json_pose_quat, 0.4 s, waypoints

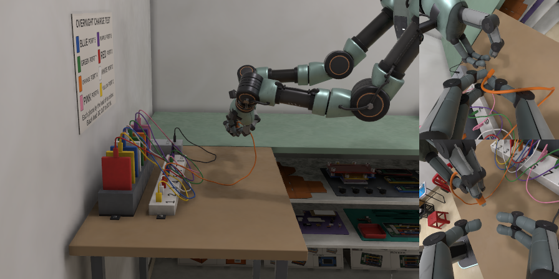R 587 -33 993, -3 72 -70, 90 -29 -34, 23, tips 0 -21 130, 12 19 131, -12 19 131. L 592 19 1023, 27 -69 -68, -67 38 -64, 0, tips 0 6 143, 12 -10 146, -12 3 143. Base. Camera 349 1459 1398, 22 -94 -27, -97 -23 1
{"right": {"position": [0.587, -0.033, 0.993], "rotation": [0.338, -0.779, -0.493, -0.192], "gripper": 0.023, "thumb": [0.000, -0.021, 0.130], "index": [0.012, 0.019, 0.131], "middle": [-0.012, 0.019, 0.131]}, "left": {"position": [0.592, 0.019, 1.023], "rotation": [0.028, 0.388, -0.829, 0.402], "gripper": 0.000, "thumb": [0.000, 0.006, 0.143], "index": [0.012, -0.010, 0.146], "middle": [-0.012, 0.003, 0.143]}, "base": [0.000, 0.000, 0.000]}

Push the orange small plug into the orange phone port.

{"right": {"position": [0.585, -0.032, 0.994], "rotation": [0.338, -0.779, -0.493, -0.191], "thumb": [0.000, -0.020, 0.130]}, "left": {"position": [0.590, 0.020, 1.024], "gripper": 0.001, "thumb": [0.000, -0.020, 0.127], "index": [0.012, 0.015, 0.133], "middle": [-0.012, 0.019, 0.133]}, "base": [0.036, -0.010, -0.012]}
